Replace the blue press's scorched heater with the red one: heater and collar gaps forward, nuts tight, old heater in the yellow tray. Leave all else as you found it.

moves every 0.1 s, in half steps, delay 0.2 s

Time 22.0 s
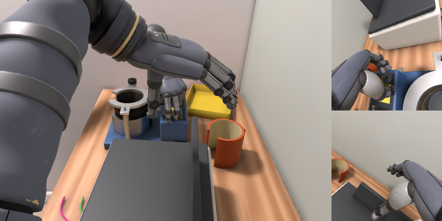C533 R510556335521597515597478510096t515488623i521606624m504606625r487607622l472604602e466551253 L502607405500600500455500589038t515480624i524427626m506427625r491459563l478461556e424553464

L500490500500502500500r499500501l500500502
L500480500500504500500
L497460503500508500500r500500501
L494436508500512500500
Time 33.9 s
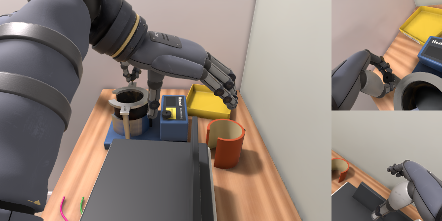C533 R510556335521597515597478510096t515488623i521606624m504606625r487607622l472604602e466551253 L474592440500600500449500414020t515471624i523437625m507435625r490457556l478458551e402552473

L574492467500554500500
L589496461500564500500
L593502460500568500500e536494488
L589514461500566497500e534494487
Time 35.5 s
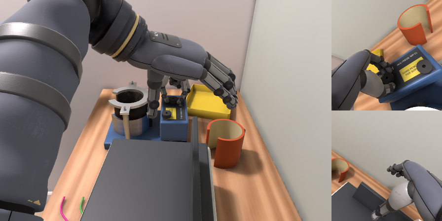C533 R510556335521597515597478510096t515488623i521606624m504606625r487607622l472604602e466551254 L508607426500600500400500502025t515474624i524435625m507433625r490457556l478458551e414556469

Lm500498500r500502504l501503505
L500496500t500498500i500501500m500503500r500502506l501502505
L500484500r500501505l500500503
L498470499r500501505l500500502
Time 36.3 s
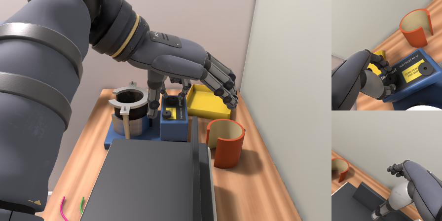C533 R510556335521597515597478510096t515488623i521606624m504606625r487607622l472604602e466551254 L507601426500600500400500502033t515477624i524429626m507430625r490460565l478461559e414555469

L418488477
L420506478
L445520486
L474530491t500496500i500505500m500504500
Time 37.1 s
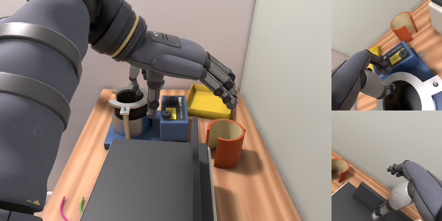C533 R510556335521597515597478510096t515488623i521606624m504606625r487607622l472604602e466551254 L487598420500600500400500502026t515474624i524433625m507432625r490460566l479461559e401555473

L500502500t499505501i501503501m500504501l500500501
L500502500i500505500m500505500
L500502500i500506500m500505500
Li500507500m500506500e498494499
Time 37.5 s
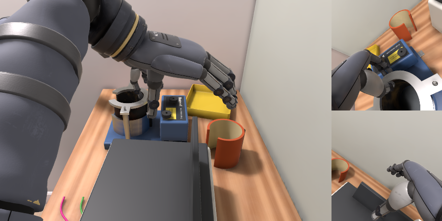C533 R510556335521597515597478510096t515488623i521606624m504606625r487607622l472604602e466551254 L487600420500600500400500502020t515472624i524437626m506437626r490460566l478461559e401556473

Lt500496499i500503499m500502499
Lt501486497i499506497m499505497r500500498l501500498
Lt502477493i497510495m499509495r500500497l501500497
Lt503476492i497512495m499511495
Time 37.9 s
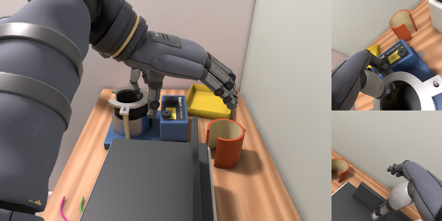C533 R510556335521597515597478510096t515488623i521606624m504606625r487607622l472604602e466551254 L487600420501600500400501502018t515473624i524441626m506441626r490460566l478461560e401555473

L497494500500500497500t503477492i497514495m500512495r500500497l501500497
L497488500499500494500m500512494r500500497
L497480500499500494500l501500498
L497470500t502477492r500500497l500500498
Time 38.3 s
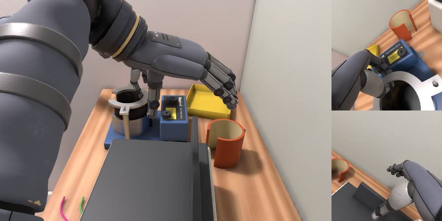C533 R510556335521597515597478510096t515488623i521606624m504606625r487607622l472604602e466551254 L487600420501600500400501502013t515469624i523441625m506441625r490460563l479461556e400555474

L497466500
L498470499i498513495m499511495r500499497l500500498
L498478499
hold
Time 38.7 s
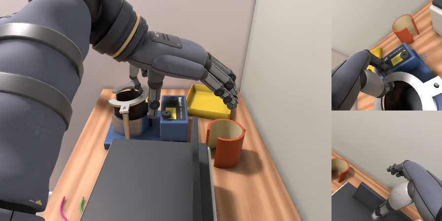C533 R510556335521597515597478510096t515488623i521606624m504606625r487607622l472604602e466551254 L487594420503600500400503502013t515470624i523442625m507443624r490460560l479461554e400554474

L500496500t502475491i498512495m499510496r500499498l500499499
hold
hold
L504492501
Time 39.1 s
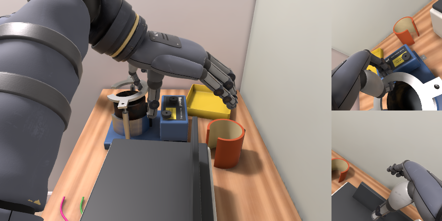C533 R510556335521597515597478510096t515488623i521606624m504606625r487607622l472604602e466551254 L487592420504600500400504502013t515470624i524443625m507442624r490459558l479461552e400554474

L514484501499500502500i498511496r499499499l500499499
L542482506499500504500
L572486510499500507500
L595494513499500507500e572486476
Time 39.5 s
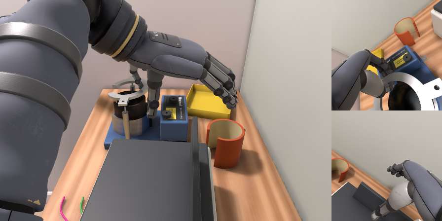C533 R510556335521597515597477510096t515488623i521606624m504606625r487607622l472604602e466551254 L489590420503600499400503502013t515470624i524443625m507442625r490458556l478459551e403553473

L604498513499500507500e577488470
L602498514498498506500e580488462
L598500513499498504500e574490460
L584514512499498504500
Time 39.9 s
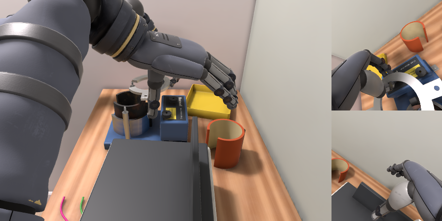C533 R510556335521597514597478510096t515488623i521606624m504606625r487607622l472604602e466551254 L506589423498600498400498502013t515470624i524443625m507442625r490458556l478459551e416551468

L563534508499500504500
L541554507499500504500
L520564504500498503500
L506558502500498503500
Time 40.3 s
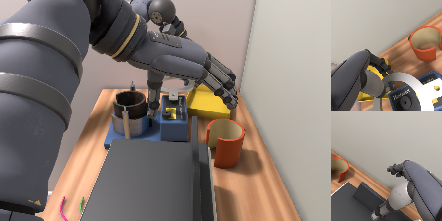C533 R510556335521597515597477510096t515488623i521606624m504606625r487607622l472604602e466551254 L525594426493600497400493501013t515470624i524443625m507442625r490458556l478459551e431552460

L500542500
L500528500
L500524500t503477492i498510497m499509496r500499500
L500516500t501489497i499504498m499504498
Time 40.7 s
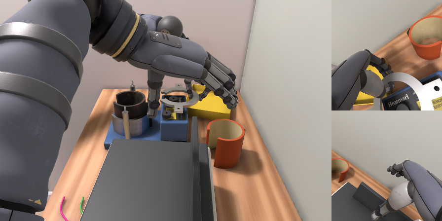C533 R510556335521597515597478510096t515488623i521606624m504606625r487607622l472604602e466551254 L526605426491600497400491500013t514470624i524443625m507442625r490458556l478459551e432556459

L500508500t500501500i500499500m500499500r500501500
L501500498t500502500i500498500m500498500r500501500
Lt500503500i500497500m500497500
Lt500503500i500496500m500496500
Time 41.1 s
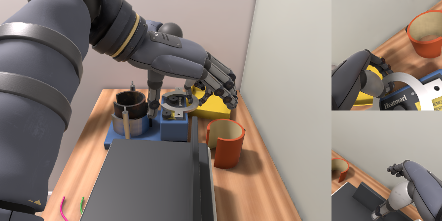C533 R510556335521597515597478510096t515488623i521606624m504606625r487607622l472604602e466551254 L527608426492600497400492500015t514471624i524442625m507441625r490458556l478459551e432557459

Lt500508500i500489500m500489500r500501502l501501502
Lt500506500i500489500r500501506l501502505
Lt501503500i499492500r500501505l500501504
L500496500i499496500m500496500l500501503
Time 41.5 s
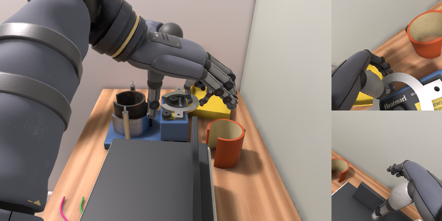C533 R510556335521597515597478510096t515488623i521606624m504606625r487607622l472604602e466551254 L527608426491600497400491500024t514475624i525437625m507436625r490459556l478459551e432557459

L500482500t501501500i499497500m499497500r500500502l500500502
L497464500t500501500i500498500r500500502
L486444499500500497500r500500502l501500502e488474508
L471436494501502496500r500500502
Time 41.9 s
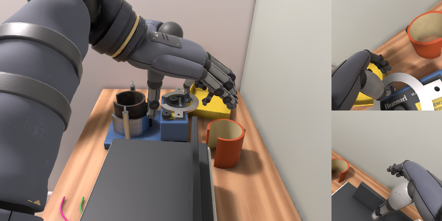C533 R510556335521597515597478510096t515488623i521606624m504606625r487607622l472604602e466551254 L527607426491600497400491500036t515479624i524428625m507428625r490460562l478461556e432556459

L442452491501502496500r500500502l501500502
L416476488502500494500r500500502
L396494485504500495500r500500502l500500502
L389500484501502496500
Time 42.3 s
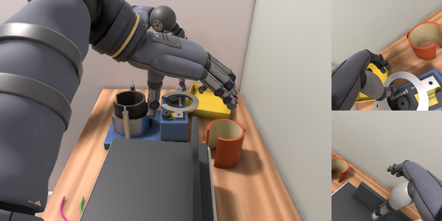C533 R510556335521597515597478510096t515488623i521606624m504606625r487607622l472604602e466551254 L518595425495600497400495501038t515480624i524427625m506427625r490460565l479461558e423552465

L387502483501502496500
L397506483501502496500
L425518487
L457532493500500500500
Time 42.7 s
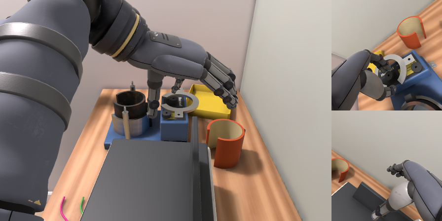C533 R510556335521597515597478510096t515488623i521606624m504606625r487607622l472604602e466551254 L498595422499600499400499501038t515480624i524427625m506427625r490460566l479461560e410554471

L483546496
L496554499t500495500i500505500m500504500
L500546500e500504500
L500532500i500505500m500504500e502500501
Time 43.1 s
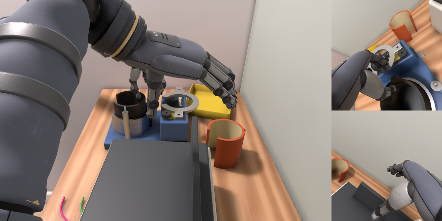C533 R510556335521597515597478510096t515488623i521606624m504606625r487607622l472604602e466551254 L487601420500600500400500501038t515480624i524427625m506427625r490460566l479461560e401556473

L500518500t500496500i500505500m500504500
L500508500t500496500i500505500m500504500
L500502500t500496500i500505500m500504500
L500502500t500496500i500501500m500504500
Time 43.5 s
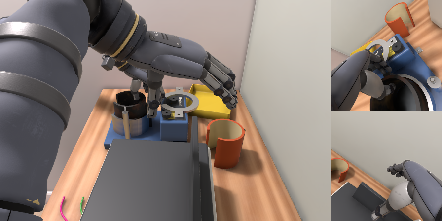C533 R510556335521597515597477510096t515488623i521606624m504606625r487607622l472604602e466551253 L487608420500600500400500502028t515475624i524433625m506431625r490460566l479461560e401557473

Lt500501500m500504501
Lt500495499i499504499m500502500
Lt501484495i499510497m500506497r500500497l500500498
Lt502474491i498515496m500511495l501500497
L498498499t503472489i498515495m500512494r500500497
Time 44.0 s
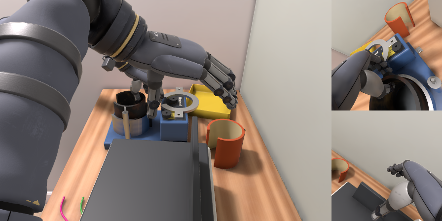C533 R510556335521597515597478510096t515488623i521606624m504606625r487607622l472604602e466551253 L487608420500600499400500502022t515472624i524435626m506435626r490460566l479461560e401557473

L498484499i498515495r500500497l501499497
L500466500m499512495r500500497
L500448500l500500498
L500434500i497515495r500500497l500500498
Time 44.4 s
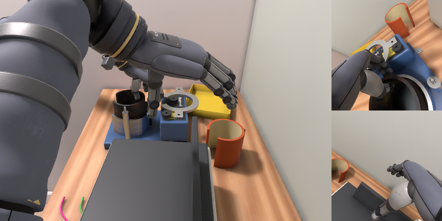C533 R510556335521597515597478510096t515488623i521606624m504606625r487607622l472604602e466551253 L487607420500600499400500502019t515470624i524437625m507436625r490460562l479460556e401557473

L500418500
L500408500r500499497l500499498
L500404500
L500408500r500499498l500499498e516472493
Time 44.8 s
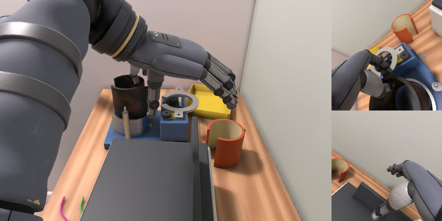C533 R510556335521597515597478510096t515488623i521606624m504606625r487607622l472604602e466551253 L487592420500600499400500502019t515470624i524437626m506436625r490460559l479460554e401554473

L498428499
L500452497
L500478500r500499499l500499499
hold
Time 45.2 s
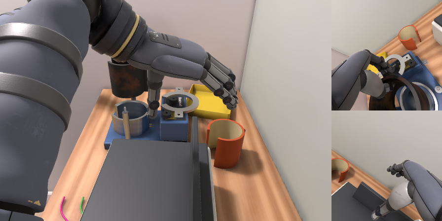C533 R510556335521597515597478510096t515488623i521606624m504606625r487607622l472604602e466551254 L487575420500600499400500502019t515470624i524437626m506436625r490459557l478459552e404549472

hold
hold
L511492506500498500500
L523486516500494500500
